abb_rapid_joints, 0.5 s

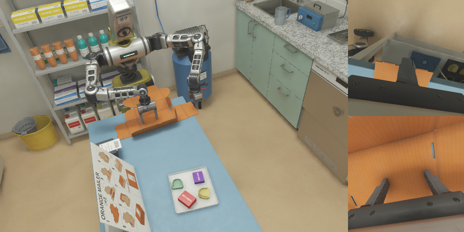R joints 80 18 -93 94 70 -83 -100, 455 -24 16, 17 -1 -98, -5 -100 0, 80. L joints 100 50 -121 91 -83 68 125, 474 289 12, 0 0 -100, 100 -4 0, 0. Torso joints 398. Base. Camera 1748 -256 1165, -72 22 -66, 38 92 -11
T_ROB_R: MoveAbsJ [80.1,18.2,-92.9,94.0,70.3,-82.9,-99.7], vmax, fine, tool0;
T_ROB_R: g_MoveTo 79.6;
T_ROB_L: MoveAbsJ [100.3,49.8,-120.6,91.0,-82.9,67.5,125.5], vmax, fine, tool0;
T_ROB_L: g_MoveTo 0.0;
Set_torso [397.8];
Set_base [0.0,0.0,0.0];

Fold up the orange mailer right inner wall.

T_ROB_R: MoveAbsJ [79.1,18.0,-93.7,93.1,69.6,-82.0,-99.5], vmax, fine, tool0;
T_ROB_R: g_MoveTo 80.0;
T_ROB_L: MoveAbsJ [99.9,48.5,-120.3,91.1,-83.0,67.4,126.7], vmax, fine, tool0;
Set_torso [397.0];
Set_base [0.1,0.1,0.0];
